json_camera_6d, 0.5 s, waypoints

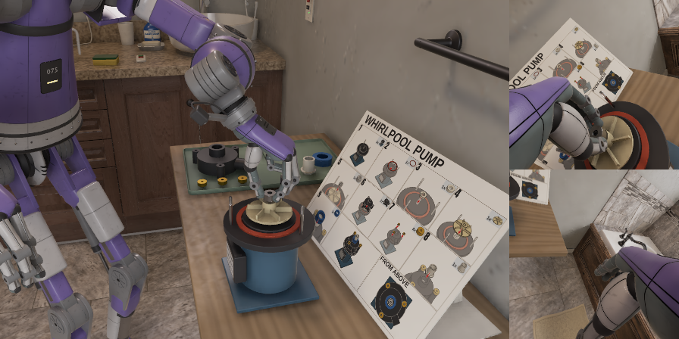R -327 115 595, -1 89 45, 85 25 -47, 96, tips 15 -12 123, 21 106 124, 4 106 125, -13 107 122. L 28 40 796, -1 89 46, -98 -10 18, 14, tips 17 -30 124, 23 -59 125, 6 -60 124, -10 -40 63. Base. Camera 596, 1 -89 -45
{"right": {"position": [-0.327, 0.115, 0.595], "rotation": [0.533, -0.381, 0.756, 0.846, 0.245, -0.473], "gripper": 0.096, "thumb": [0.015, -0.012, 0.123], "index": [0.021, 0.106, 0.124], "middle": [0.004, 0.106, 0.125], "ring": [-0.013, 0.107, 0.122]}, "left": {"position": [0.028, 0.040, 0.796], "rotation": [-0.207, 0.444, -0.872, -0.978, -0.103, 0.180], "gripper": 0.014, "thumb": [0.017, -0.030, 0.124], "index": [0.023, -0.059, 0.125], "middle": [0.006, -0.060, 0.124], "ring": [-0.010, -0.040, 0.063]}, "base": [0.000, 0.000, 0.000]}

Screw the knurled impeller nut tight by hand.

{"right": {"position": [-0.327, 0.115, 0.595], "rotation": [0.533, -0.380, 0.756, 0.846, 0.246, -0.473], "gripper": 0.096, "thumb": [0.015, -0.012, 0.123], "index": [0.021, 0.106, 0.124], "middle": [0.004, 0.106, 0.125], "ring": [-0.013, 0.107, 0.122]}, "left": {"position": [0.028, 0.040, 0.799], "rotation": [-0.960, 0.120, -0.251, -0.278, -0.445, 0.851], "gripper": 0.000, "thumb": [0.015, -0.045, 0.120], "index": [0.022, -0.052, 0.123], "middle": [0.005, -0.053, 0.122], "ring": [-0.010, -0.041, 0.057]}, "base": [0.000, 0.000, 0.000]}
